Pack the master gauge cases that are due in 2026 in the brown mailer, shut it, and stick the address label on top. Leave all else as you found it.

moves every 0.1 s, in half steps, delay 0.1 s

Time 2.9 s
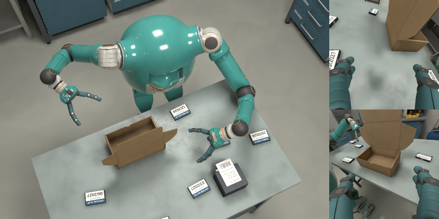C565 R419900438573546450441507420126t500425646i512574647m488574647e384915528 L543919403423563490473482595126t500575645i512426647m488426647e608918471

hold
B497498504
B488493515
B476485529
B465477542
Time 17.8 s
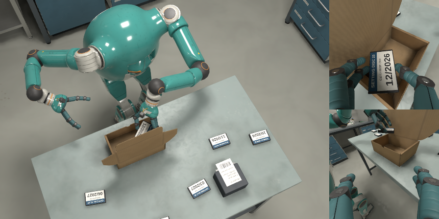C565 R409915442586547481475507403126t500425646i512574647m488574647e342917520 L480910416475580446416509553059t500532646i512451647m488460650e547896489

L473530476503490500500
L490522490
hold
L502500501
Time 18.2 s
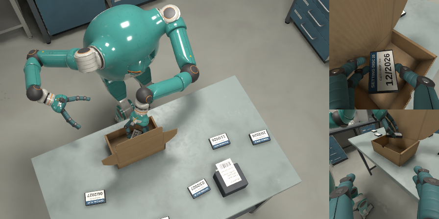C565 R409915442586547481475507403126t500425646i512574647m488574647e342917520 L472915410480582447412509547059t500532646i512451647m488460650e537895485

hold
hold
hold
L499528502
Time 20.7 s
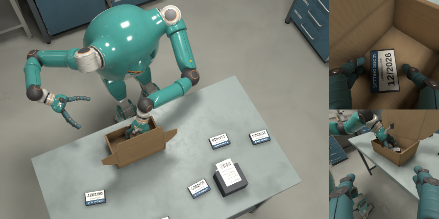C565 R409915443586546481475507403126t500425646i512574647m488574647e342917520 L472939410479582446412508547083t500549645i512451647m488447649e539910489

hold
hold
L503476500t500517499i500492500m500495497
L503446500t500531498i500484500m500485496
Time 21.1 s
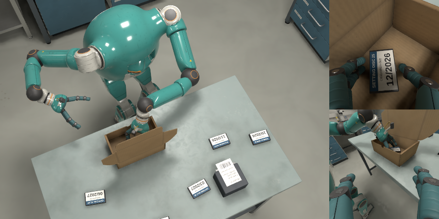C565 R409915443587546481475507403126t500425646i512574647m488574647e342917520 L472939410479582446412508547074t500541646i512451647m488448650e539910489

L501424498t500524499i500484500
L502418501498498499500t500513499m500490498
L507418510497494500500t500504500m500496500
L521424523496488502500t500502500i500497499e514472501
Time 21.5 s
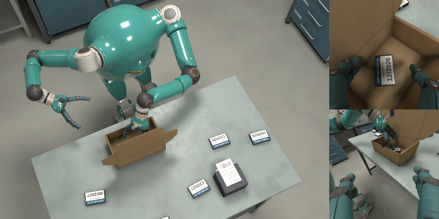C565 R409915442587546481475507403126t500425646i512574647m488574647e342917520 L472925410480582446412509546114t500567645i512436647m488435646e539901487

L546448541495484504500t500500501
L570472556494482505500t500499500i500499500
L586490555492482504500
L592498547493482502500i500501500
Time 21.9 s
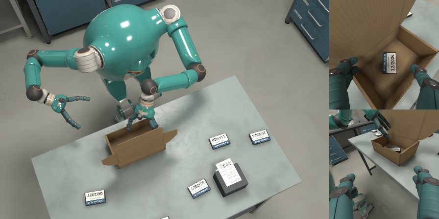C565 R409915442587546481475507403126t500425646i512574647m488574647e342917520 L482913419484579441407508536117t500568646i512433646m488433647e548899490

L595504540496484502500i500501500e571526549
L600506533496486502500e567528554
L602508527494488501500e565524560
L601508524494488501500e560518564
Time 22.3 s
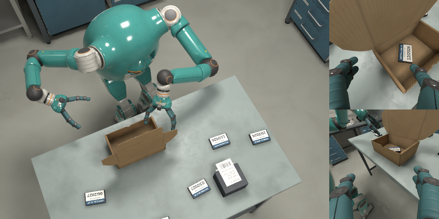C565 R409915442587546481475507403126t500425646i512574647m488574647e342917520 L503913428490576435403508524116t500567645i512434647m488434647e564905501

L600510519496488499500e554516565
L603510516496488499500e550516567
L603510511494490501500
L603510508497490500500
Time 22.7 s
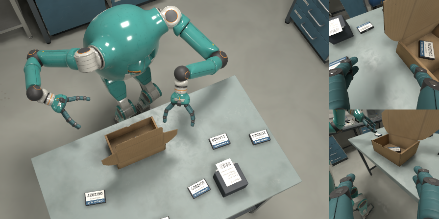C565 R409915442587546481475507403126t500425646i512574647m488574647e342917520 L526914432496573431401508514116t500567645i512434647m488434647e577909516

L602510506497490500500
L602510506496490499500
L604510504496490499500
L603508501496490499500
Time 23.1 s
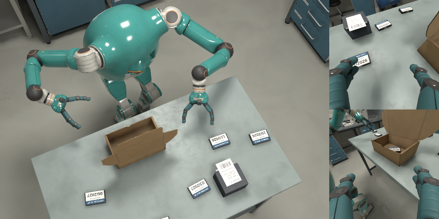C565 R409915442587546481475507403126t500425646i512574647m488574647e342917520 L549917433501570429401508507116t500567645i512434647m488434647e585910530

L603510501496490499500
L603510498496490499500
L603508498496490499500e509506531
L603508498496490499500
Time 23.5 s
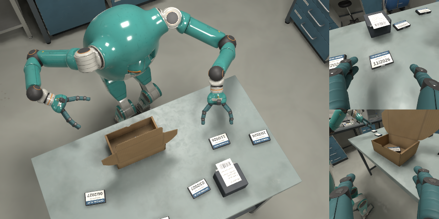C565 R409915442587546481475507403126t500425646i512574647m488574647e342917520 L572918433506568427400508499116t500567645i512434647m488434647e589910540

L602508496496490499500
L602508496496490499500
L602510496496490499500
L601512494496490499500
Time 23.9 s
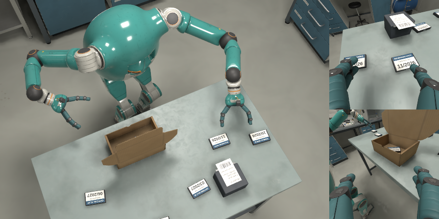C565 R409915442587546481475507403126t500425646i512574647m488574647e342917520 L595920432512566426401508492116t500567645i512434647m488434647e591910545

L600514492496490499500
L596516491494488498500
L574522490495488496500
L547526490497490498500
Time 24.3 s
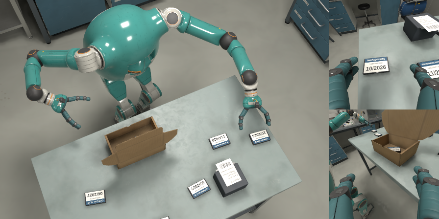C565 R409915442586546481475507403126t500425646i512574647m488574647e342917520 L618923430518563424402508484116t500567645i512434647m488434647e590909544

L520518493498494499500
hold
L500500500
hold
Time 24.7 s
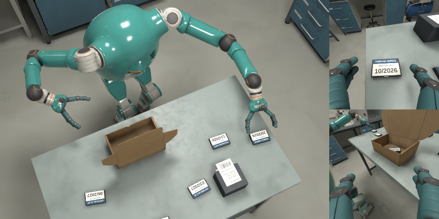C565 R409915442586546481475507403126t500425646i512574647m488574647e342917520 L624927429522562424403509479116t500567645i512434647m488434647e590910542

L501504498
L501520486
L500540473
L500546473
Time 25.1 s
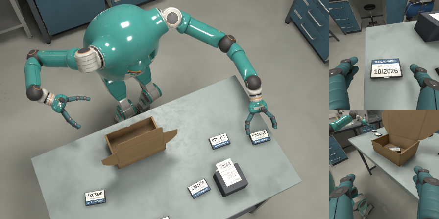C565 R409915443586546481475507403126t500425646i512574647m488574647e342917520 L624930427522562425403509479116t500567645i512434647m488434647e589911541

L501542481
L501536488
L502530494
L502518497
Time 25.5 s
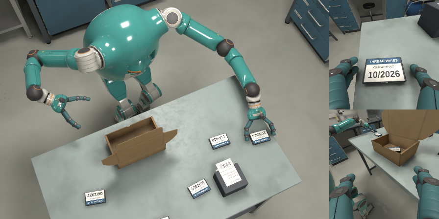C565 R409915442586546481475507403126t500425646i512574647m488574647e342917520 L625939423522562424403509479116t500567645i512434647m488434647e587914536

hold
L500502500
Lt500499500
Lm500504500
Lm500512503
Lm500512502
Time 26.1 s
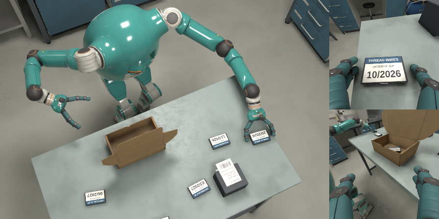C565 R409915442587546481475507403126t500425646i512574647m488574647e342917520 L625940422522562424403508479116t500568645i512434647m488436647e586915536

Lt500496500m500512502
Lt500491502m500512501
Lm500512501
Lm500512501
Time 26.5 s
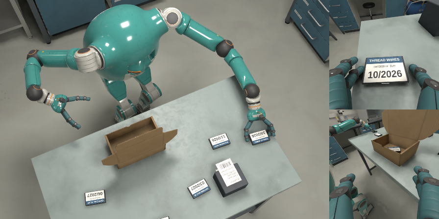C565 R409915442587546481475507403126t500425646i512574647m488574647e342917520 L625940422522562424403508479105t500564646i512434647m488449649e586915536

Lm500512500
Lt500497501m500512500
Lm500512500
Lm500511500
Lt500496501m500510500
hold
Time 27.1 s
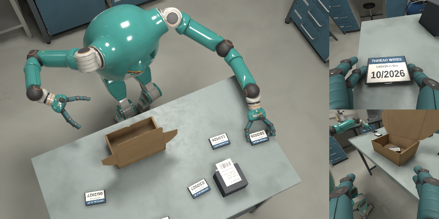C565 R409915443587546481475507403126t500425646i512574647m488574647e342917520 L625940422522561424403509478100t500562647i512434647m488455650e586915536

L498500499
L498480499
L496456499
L482438501500502500500e506482502
L459440505502506501500
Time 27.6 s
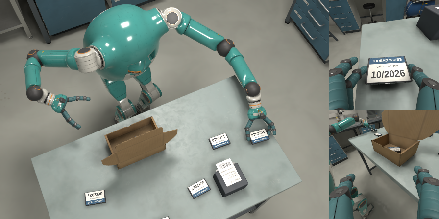C565 R409915442586546481475507403126t500425646i512574647m488574647e342917520 L624934422522562425403509479100t500562647i512434647m488455650e587913536

L431452509503506502500
L412464512504506501500
L403476514504506501500
L402480512
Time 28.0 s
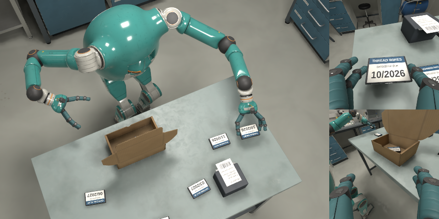C565 R409915442587546481475507403126t500425646i512574647m488574647e342917520 L608924425518564425402509484100t500562647i512434647m488455650e589911539

L400480511502504501500
L400480511503506502500
L399482510503506502500e492506484
L399484510
